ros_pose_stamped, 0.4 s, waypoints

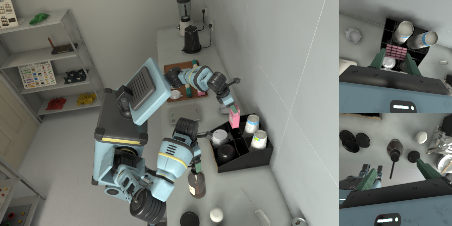R 377 -281 309, 0 -1 -100, 35 -94 1, 110. L 637 3 310, 43 3 -90, 7 -100 0, 53. Base. Camera 368 -860 1165, -6 72 -69, 99 -7 -15
right_pose: {position: {x: 0.3769, y: -0.2805, z: 0.3087}, orientation: {x: 0.984, y: 0.177, z: -0.001, w: 0.004}}
right_gripper: {position: 0.1096}
left_pose: {position: {x: 0.6366, y: 0.0034, z: 0.3102}, orientation: {x: -0.975, y: -0.033, z: -0.218, w: 0.009}}
left_gripper: {position: 0.0532}
base: {forward: 0.0000, left: 0.0000, turn_left: 0.000}

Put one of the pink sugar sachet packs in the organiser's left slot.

right_pose: {position: {x: 0.3770, y: -0.2799, z: 0.3086}, orientation: {x: 0.984, y: 0.180, z: -0.001, w: 0.002}}
left_pose: {position: {x: 0.6416, y: -0.0174, z: 0.3052}, orientation: {x: -0.975, y: -0.016, z: -0.223, w: 0.005}}
left_gripper: {position: 0.0511}
base: {forward: -0.0001, left: 0.0002, turn_left: 0.000}
